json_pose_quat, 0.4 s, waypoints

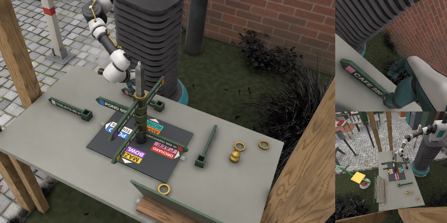R 309 -519 98, 24 18 -95, -14 98 15, 42, tips 15 19 124, 23 75 125, 6 75 125, -10 40 66, -22 39 59. Base. Camera 1072 -1403 1187, -37 57 -73, 81 59 4
{"arm": {"position": [0.309, -0.519, 0.098], "rotation": [0.126, -0.062, 0.986, 0.085], "gripper": 0.042, "thumb": [0.015, 0.019, 0.124], "index": [0.023, 0.075, 0.125], "middle": [0.006, 0.075, 0.125], "ring": [-0.010, 0.040, 0.066], "little": [-0.022, 0.039, 0.059]}, "base": [0.000, 0.000, 0.000]}

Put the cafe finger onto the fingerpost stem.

{"arm": {"position": [0.316, -0.513, 0.070], "rotation": [0.126, -0.062, 0.987, 0.084], "gripper": 0.033, "thumb": [0.015, 0.022, 0.124], "index": [0.023, 0.074, 0.125], "middle": [0.006, 0.073, 0.125], "ring": [-0.010, 0.040, 0.067], "little": [-0.021, 0.040, 0.059]}}
